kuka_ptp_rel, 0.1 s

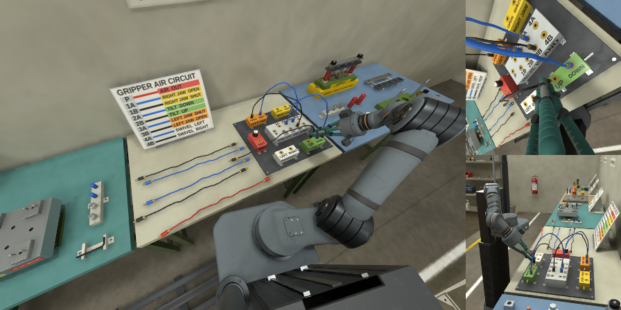R joints 97 -45 38 90 28 70 -106, 447 -375 125, 53 36 -77, 21 -93 -29, 12. Torso joints 736. Base. Head -13 55. Camera 10 152 709, 56 -12 -82, -22 -98 0

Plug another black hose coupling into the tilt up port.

PTP_REL {A1 -0.46, A2 0.93, A3 0.01, A4 0.33, A5 0.15, A6 0.29, A7 -0.54}
GRIP(0.0)
SET_torso({t1 -1.1})
